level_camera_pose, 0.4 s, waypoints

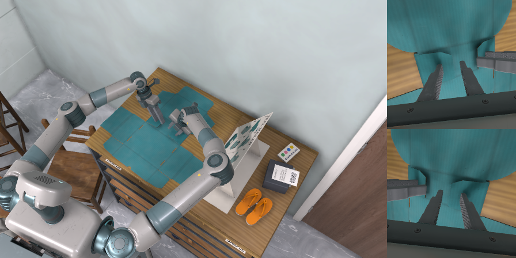R -96 1509 939, -32 91 25, 72 41 -56, 40. L -174 1509 1001, 33 91 -25, 72 -41 -56, 40. Base. Camera 1544, 0 85 53, 100 0 0
R476877485468591525572541444040 L457877500533591475572459444040 B500500500

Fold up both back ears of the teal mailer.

R483870477488599508578514439030 L449870505512599491578485439030
